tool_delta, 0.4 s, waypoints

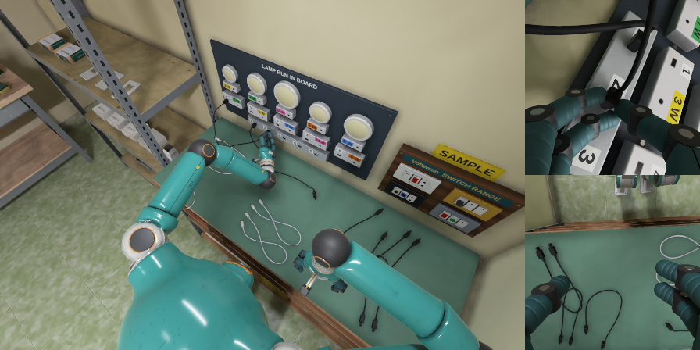R 95 741 164, 0 100 0, -79 0 61, 80, tips 0 -49 146, 12 47 146, -12 47 146. L -42 884 800, 2 -4 100, -48 -88 -2, 0, tips 0 10 144, 12 -13 146, -12 0 144. Base. Camera 1024, -6 83 55, 100 7 0

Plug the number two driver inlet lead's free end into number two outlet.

R500500500499501500501t500500500i500501500m500501500 L496500500501510503500t500496498i500507498m500499500 B501500499
